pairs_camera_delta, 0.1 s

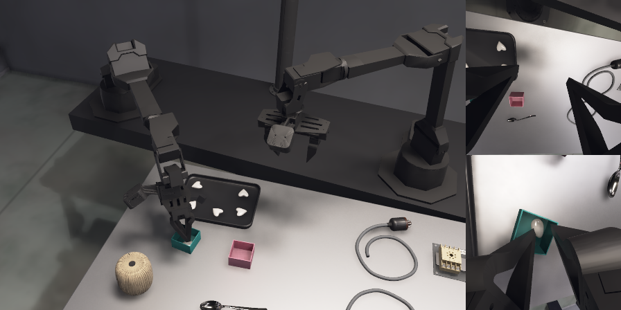R -108 183 1044, 15 93 33, 19 30 -94, 22. L 136 0 1043, 6 74 67, 92 21 -32, 66. Camera 868, 0 -75 -66

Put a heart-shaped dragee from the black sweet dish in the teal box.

R: position x=-1 y=-12 z=-5 rotation rx=+0.5 ry=-2.0 rz=+0.2 | L: position x=+0 y=+0 z=+0 rotation rx=+0.0 ry=-0.1 rz=+0.0
